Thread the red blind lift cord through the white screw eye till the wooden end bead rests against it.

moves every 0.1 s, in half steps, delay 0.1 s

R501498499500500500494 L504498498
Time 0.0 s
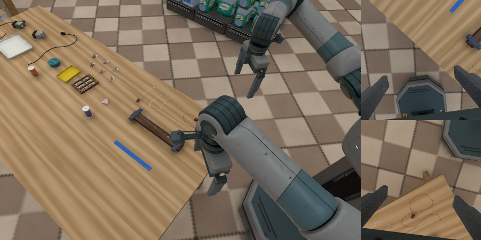C556 R578667409500600500523500403128e626614477 L528652308500600500477500597128e592601253

R500502494500506500500
R493510487500518500484
R485522478500534500500
R477534469501548501487
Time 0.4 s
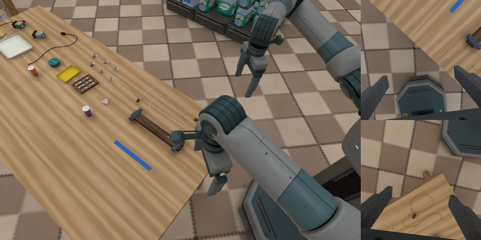C556 R577668408500600500517500401110e625613477 L528652308500600500477500597128e592601253

R471540464501558501500e457488478
R467544460501562501487
R465546458499566501500
R462548458499566501487
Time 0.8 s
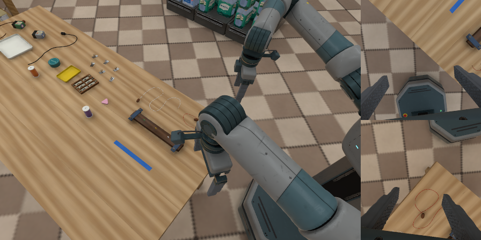C556 R571675402500600501483501401084e619611473 L528652308500600500477500597128e592601253

R462548458499568501500
R462546458500566503494e447498466
R461548457500566503500e444506463
R458550457500566503494e443504459
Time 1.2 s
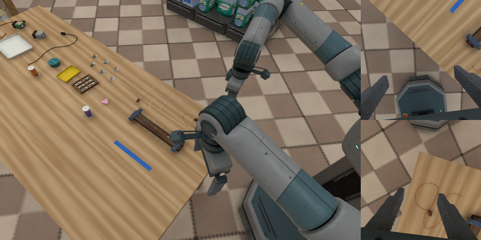C556 R564684395500600501446501416065e610608467 L528652308500600500477500597128e592601253

R457554456499568501500
R454554456499568501494
R455554457500568503500
R455554460500566503495
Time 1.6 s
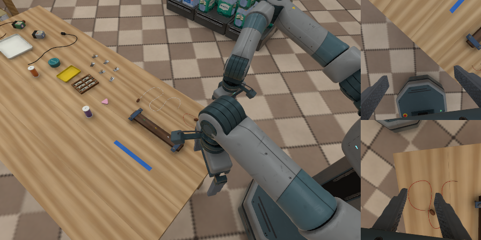C556 R556693388501600501417501444053e600609460 L528652308500600500477500597128e592601253

R458554463500566503500e447506449
R461552465499566501497
R461560465500556503500
R462572464500544503500
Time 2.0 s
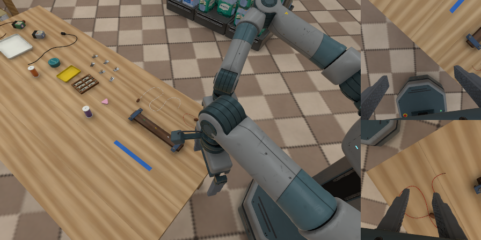C556 R549703382501600501402501480045e591610452 L528652308500600500477500597128e592601253

R468576470500530503500
R477564478499522501500
R487542488499514501500
R496520493
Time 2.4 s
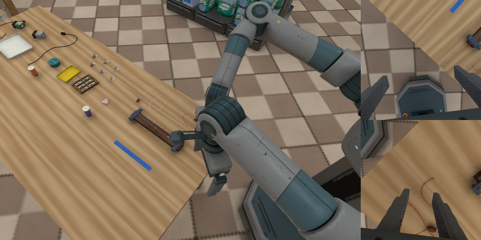C556 R543715377500600501400500498045e583614444 L528652308500600500477500597128e592601253

hold
hold
L503498497
hold
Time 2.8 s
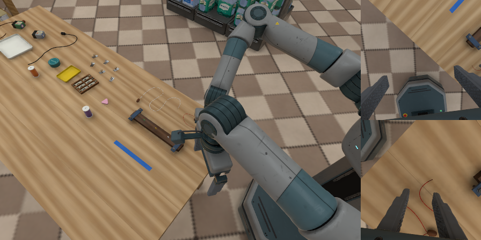C556 R543717377500600501400500500045e582616444 L528652308500600500477500597128e592601253

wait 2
R504496498
R504494498
hold
R503496497
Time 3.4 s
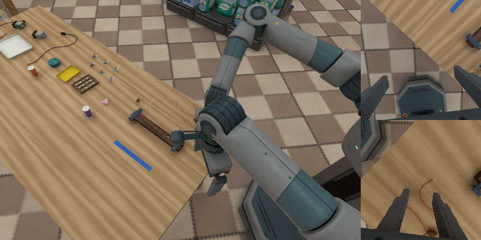C556 R543717377500600501400500500045e583616444 L528652308500600500477500597128e592601253

hold
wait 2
R503498500500500500494
R503502500e496494493
R503506500500502500495e494498492
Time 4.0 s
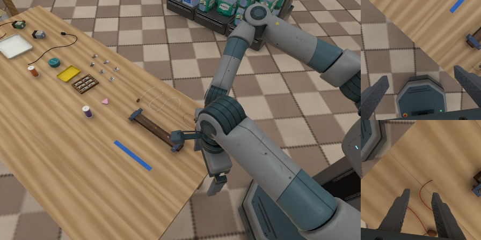C556 R543717377500600501400500500039e583616444 L528652308500600500477500597128e592601253

R501508499e493502490
R503510500500502500495
R503510500500502500500
R503512500501502501495
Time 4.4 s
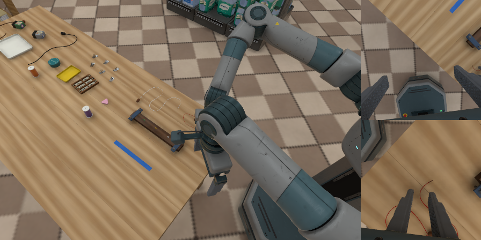C556 R543718377500600501400500501029e582615443 L528652308500600500477500597128e592601253

R503510500501502501500
R503512497500502500495
R503510497500504500500
R503510500e497522500
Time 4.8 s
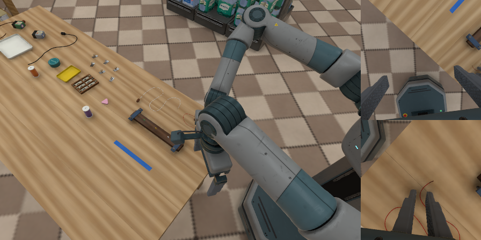C556 R543721377500600501400500502019e582617443 L528652308500600500477500597128e592601253

R503508500
R503508500
R503508500
R501506499
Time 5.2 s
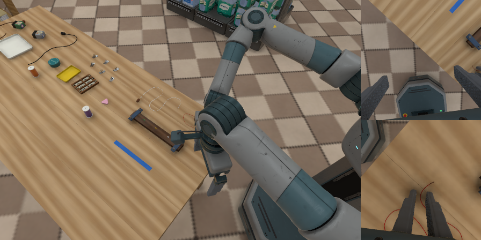C556 R543723377500600501400500503019e582619443 L528652308500600500477500597128e592601253

R501506499
R501498499
hold
hold
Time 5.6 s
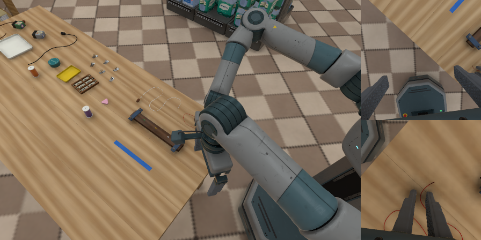C556 R543723377500600501400500503019e582620443 L529652308500600500477500597128e592601253

hold
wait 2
R501498499500500500481
hold
hold
